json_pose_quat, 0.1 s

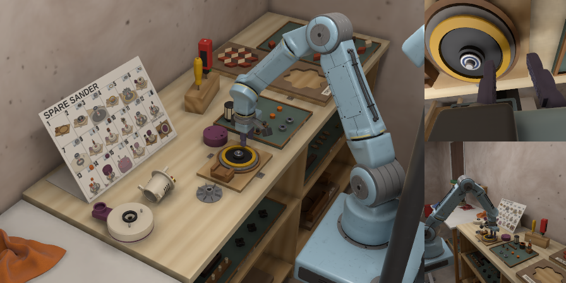R 513 -89 882, 0 0 -100, 0 -100 0, 36. Base. Camera -183 1172 1948, 44 -67 -60, -84 -54 -1
{"arm": {"position": [0.513, -0.089, 0.882], "rotation": [0.000, 1.000, 0.002, 0.001], "gripper": 0.036}, "base": [0.000, 0.000, 0.000]}

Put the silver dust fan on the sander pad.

{"arm": {"position": [0.513, -0.048, 0.901]}}
